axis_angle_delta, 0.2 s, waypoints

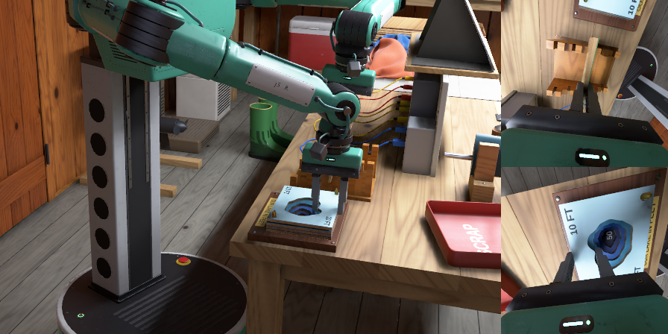R 655 -151 47, 0 -1 -100, -91 -41 0, 39. L 554 46 153, -6 -2 -100, -91 -41 6, 5. Base. Camera 1295 -1232 612, -57 74 -37, 78 62 4

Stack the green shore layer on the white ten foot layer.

right position: 0.0 0.0 0.0; gripper: 2.9
left position: 0.0 0.0 0.4; gripper: 0.0
base: 0.0 0.0 0.0
